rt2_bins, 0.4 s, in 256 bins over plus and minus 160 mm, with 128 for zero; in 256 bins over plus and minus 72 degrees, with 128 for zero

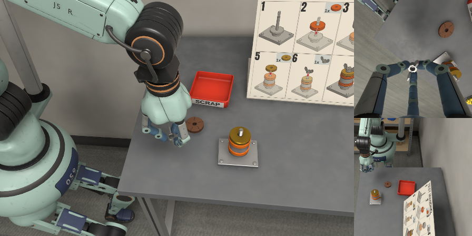R 408 -35 141, 0 0 -100, 97 26 0, 16, tips 0 -16 146, 13 7 145, -13 9 145. Base. Camera 511 -375 624, -16 62 -77, 99 14 -9

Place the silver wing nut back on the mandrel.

0 200 154 128 128 128 128 253 128 128 128 128 129 129 128 128 128 128 128 128
